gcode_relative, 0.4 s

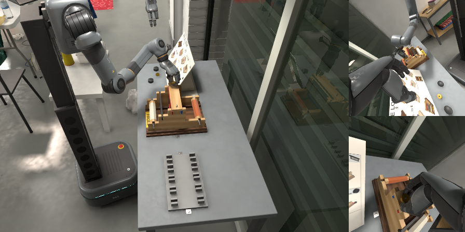R 490 -168 210, 0 0 -100, 38 -92 0, 24, tips 16 26 123, 25 67 125, 6 65 124, -14 42 56. L 513 238 390, 7 -8 -99, 16 98 -7, 52, tips 17 -12 124, 27 -81 125, 6 -81 125, -13 -40 66. Base. Camera 43 -1276 1105, 27 66 -70, 93 -38 0

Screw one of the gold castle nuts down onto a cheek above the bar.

T1 G91 G1 X0.5 Y-0.1 Z0.9 A-0.1 B-0.1 C37.5 S29.4
T1 M100 (thumb) 0.3 -1.4 0.0
T1 M100 (index) 0.0 1.0 0.0
T1 M100 (middle) 0.0 2.2 0.0
T1 M100 (ring) -0.1 -0.9 1.7
T2 G91 G1 X0.0 Y0.0 Z0.0 A0.0 B0.0 C0.0 S51.9
